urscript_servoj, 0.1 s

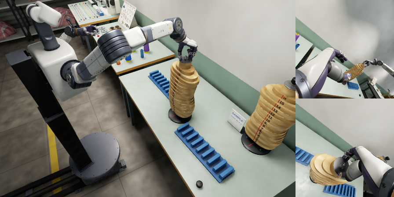R joints -19 133 14 87 114 -50 30, 588 -458 478, -1 0 -100, 96 -27 -1, 49, tips 15 15 125, 24 79 125, 6 79 125, -10 41 65, -21 39 60. L joints -14 48 36 130 123 -50 42, 396 252 476, 0 -100 1, -100 0 -8, 44, tips 15 -17 125, 23 -76 126, 6 -77 125, -10 -40 66, -21 -39 59. Torso joints 686. Base. Camera -110 -998 998, 44 58 -69, 76 -65 -6
servoj([-0.3376, 2.3226, 0.2371, 1.5210, 1.9819, -0.8689, 0.5257]) # right
rq_move(126) # right
set_thumb([0.015, 0.015, 0.125]) # right
set_index([0.024, 0.079, 0.125]) # right
set_middle([0.006, 0.079, 0.125]) # right
set_ring([-0.010, 0.041, 0.065]) # right
set_little([-0.021, 0.039, 0.060]) # right
servoj([-0.2528, 0.8395, 0.6309, 2.2647, 2.1456, -0.8701, 0.7406]) # left
rq_move(137) # left
set_thumb([0.015, -0.017, 0.125]) # left
set_index([0.023, -0.076, 0.126]) # left
set_middle([0.006, -0.077, 0.125]) # left
set_ring([-0.010, -0.040, 0.066]) # left
set_little([-0.021, -0.039, 0.059]) # left
set_torso([0.686])
set_base([0.000, 0.000, 0.0000])

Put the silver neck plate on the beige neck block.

servoj([-0.3302, 2.3289, 0.2546, 1.4966, 2.0005, -0.9012, 0.5053]) # right
set_thumb([0.015, 0.014, 0.124]) # right
set_ring([-0.010, 0.040, 0.066]) # right
set_thumb([0.014, -0.017, 0.125]) # left
set_base([0.000, 0.000, -0.0002])
